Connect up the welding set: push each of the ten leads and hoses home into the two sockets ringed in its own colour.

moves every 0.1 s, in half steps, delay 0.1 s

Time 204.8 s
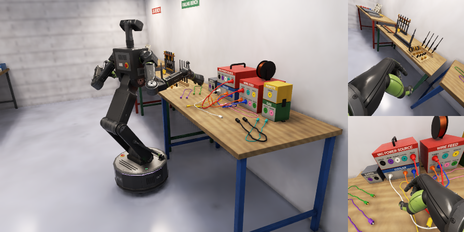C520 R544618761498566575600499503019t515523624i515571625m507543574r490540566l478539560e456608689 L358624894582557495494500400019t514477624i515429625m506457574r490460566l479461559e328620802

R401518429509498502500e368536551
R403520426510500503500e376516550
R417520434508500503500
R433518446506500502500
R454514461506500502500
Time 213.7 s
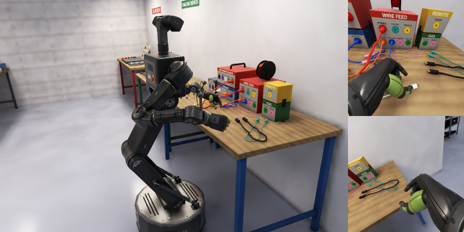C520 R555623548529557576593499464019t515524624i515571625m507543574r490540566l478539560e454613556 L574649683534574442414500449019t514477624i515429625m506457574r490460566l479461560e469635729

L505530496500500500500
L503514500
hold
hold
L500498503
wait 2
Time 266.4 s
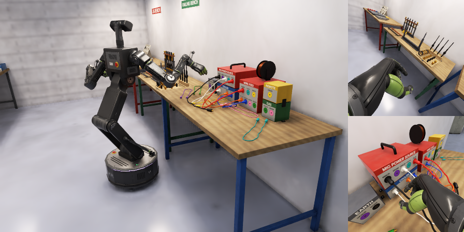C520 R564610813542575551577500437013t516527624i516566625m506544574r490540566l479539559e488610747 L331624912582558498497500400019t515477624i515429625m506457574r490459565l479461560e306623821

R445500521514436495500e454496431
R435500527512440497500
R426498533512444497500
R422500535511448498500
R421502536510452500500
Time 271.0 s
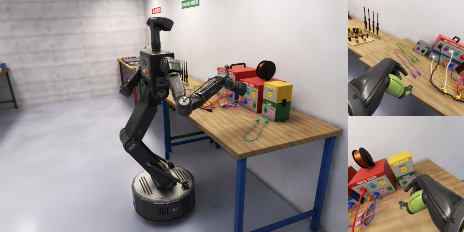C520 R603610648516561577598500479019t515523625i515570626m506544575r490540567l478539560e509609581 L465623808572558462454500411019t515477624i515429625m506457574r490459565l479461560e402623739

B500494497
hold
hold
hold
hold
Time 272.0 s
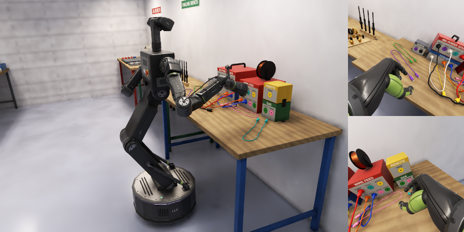C520 R603610645517561577598500478019t515523625i515570626m506544575r490540567l478539560e509609577 L476622810570560462452500412023t515479624i515427625m506457574r490459565l479461560e404624742

L616476546504504508500
L620474539505506506500
L623472526505510506500
L619470501507518508500
L614468477507526508500
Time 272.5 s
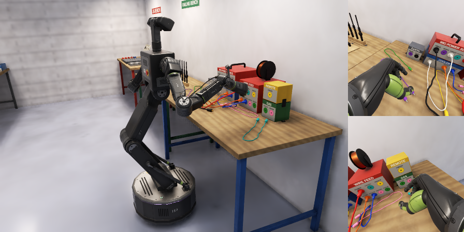C520 R603610645517562577598500478019t515523625i515570626m506544575r490540567l478539560e509609577 L508616820563566459445500416023t515480624i515427625m506457574r490459565l479461560e412623774

L602470449505534506500
L591472428504536505500
L578478411505532504500e553476559
L569482399505528504500
L564488390503520502500
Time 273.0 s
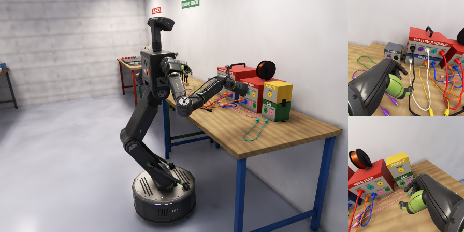C520 R603610645517562577598500478019t515523625i515570626m506544575r490540567l478539560e509609577 L532609802545571446423500436023t515480624i515427625m506457574r490459565l479461560e426615798

L559492387503514502500
L553494385503510502500e571494528
L550498382503508502500e589512514
L546504380504504501500e604532494
L541514381504500501500
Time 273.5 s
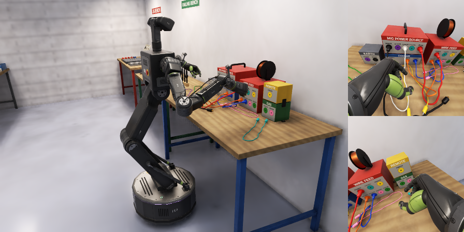C520 R603610645517562577598500478019t515523625i515570626m506544575r490540567l478539560e509609577 L547608771536575444416500445023t515480624i515427625m506457574r490459565l479461560e445612807

L534528383503496502500
L527542386503494502500
L515558392503488502500
L506572400503484502500
L498584409503480502500
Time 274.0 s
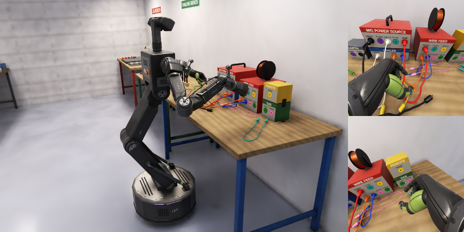C520 R604610645517562577598500478019t515523625i515570626m506544575r490540567l478539560e509609577 L556620740538577449420500440023t515480624i515427625m506457574r490459565l479461560e469627793

L495592416504478501500
L496596425504480501500e478540419
L499594437503484502500e478528436
L504586458502490501500e476516458
L507574478e480508480
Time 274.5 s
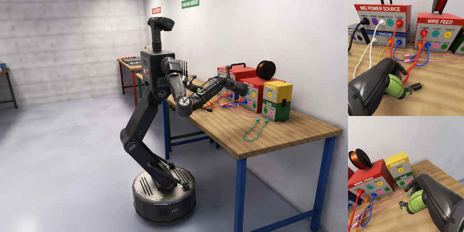C520 R603610645517562577598500478019t515523625i515570626m506544575r490540567l478539560e509609577 L556645720544580459432500427023t515480624i515427625m506457574r490459565l479461560e467640770

L506552492
L503532500
L502514501
hold
hold
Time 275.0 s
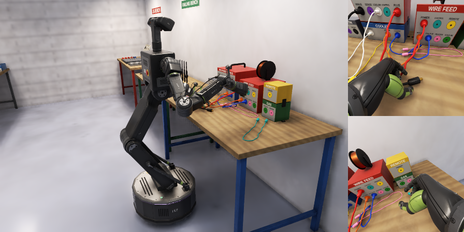C520 R603610645517562577598500478019t515523625i515570626m506544575r490540567l478539560e509609577 L557656718544580459432500426023t515480624i515427625m506457574r490459565l479461560e463641767

hold
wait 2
L496496502
L495496504
hold
hold
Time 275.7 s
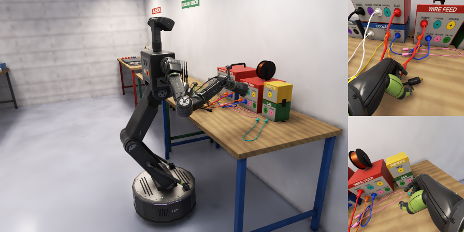C520 R603610645517561577598500478019t515523625i515570626m506544575r490540567l478539560e509609577 L557655718544580459432500426023t515480624i515427625m506457574r490459565l479461560e463641767

hold
L500500500t500497500i500502500
L504502498t501486498i501513498m500500498r500500499l500500499
L507504498t500496500i500503500m500499500r500500501l501500500
L507506498t501484496i502515496m500500498r500500499l500500498
L505506496t499505501i499496501m500500501r500500501l500500501
L505504496
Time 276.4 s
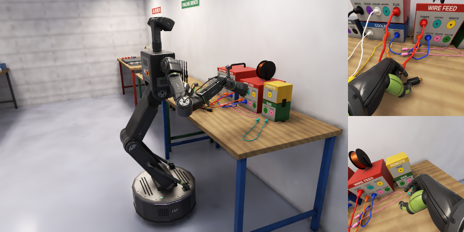C520 R604610645517561577598500478019t515523625i515570626m506544575r490540567l478539560e509609577 L558656717544580459432500426010t515470623i516435624m506456573r490459565l479461559e463641766

L507504498m500500502l500500501
L507506498t500504501
L507506498i500499500
L504508498
L503508500502500501500
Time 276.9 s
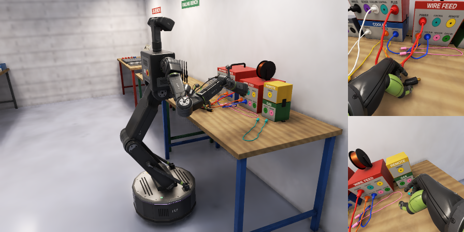C520 R603610645517562577598500478019t515523625i515570626m506544575r490540567l478539560e509609577 L560658716544580459432500426018t515476624i515431625m506457574r490459566l478461560e465641765

L501508498
L500510500500500500500
L500510500
L499510502
L499510502
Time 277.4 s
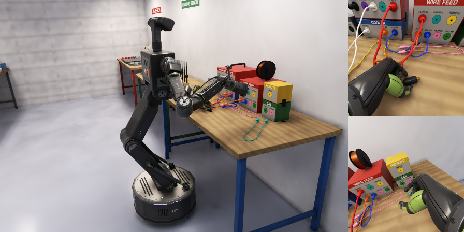C520 R604610645517561577598500478019t515523625i515570626m506544575r490540567l478539560e509609577 L561661716544580460432500427018t515476625i515430625m506457574r490459566l478461560e465642764

L499510502
L499510502
L499498502
hold
hold
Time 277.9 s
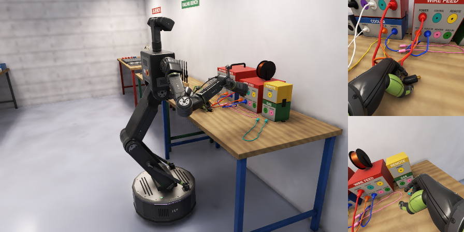C520 R603610645517561577598500478019t515523625i515570626m506544575r490540567l478539560e509609577 L561663716544580459432500427018t516476625i515430625m506457574r490459566l478461560e464642764

hold
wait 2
L497496500
Lt500494500i500504500
L499496502
Lt500494500i500505500
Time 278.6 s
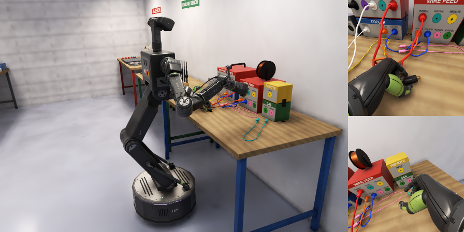C520 R603610645517561577598500478019t515523625i515570626m506544575r490540567l478539560e509609577 L561662715544580459432500426014t515473625i515432625m506457574r490459566l478461560e464642764

Lt500495500i500505500
Lt500498500i500505500
Lt501493498i501507498
Lt502476491i504523491m500500497r500500498l501500498
Lt504462482i507535482r500500497
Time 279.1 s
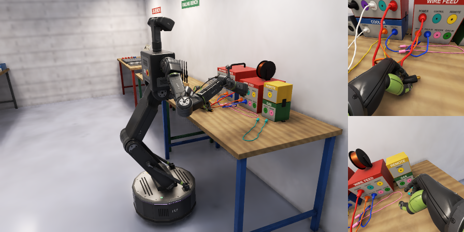C520 R603610645517561577598500478019t515523625i515570626m506544575r490540567l478539560e509609577 L561662716544580459432500426008t515470625i515437625m506457574r490459566l478461560e464642764

Lt505458479i507539479m500500497l501500497
Lm500500497r500500497
Li508538479m500500497r500500497l501500497
Lm500500497r500500497
Lm500500497r500500497l500500498
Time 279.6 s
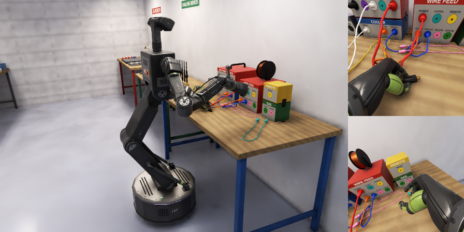C520 R603610645517561577598500478019t515523625i515570626m506544575r490540567l478539560e509609577 L561662716544580459432500426006t514467624i516437625m506456569r490460561l479461555e464642764

Li508539479m500500497r500500497l500500498
L499496502
L499484502m500500497r500499498l500499498
L500466503
L503438512
